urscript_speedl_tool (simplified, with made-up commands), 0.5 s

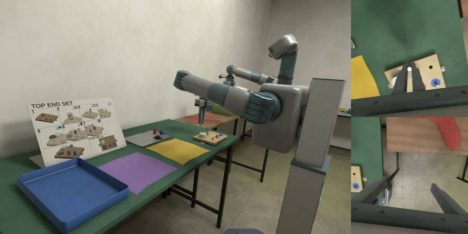R 454 216 1682, 0 100 0, 67 0 75, 128. L 211 344 1384, -1 100 0, 74 1 67, 12. Base. Camera 448, 2 23 97, 100 -8 0

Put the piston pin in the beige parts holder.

right: speedl(in_tool([0.000, 0.001, 0.000, 0.00, 0.00, 0.00]), a=5)
right: rq_move(0)
left: speedl(in_tool([-0.057, 0.116, 0.073, 0.00, 0.00, 0.00]), a=5)
left: rq_move(254)
set_base([0.000, 0.000, 0.000])
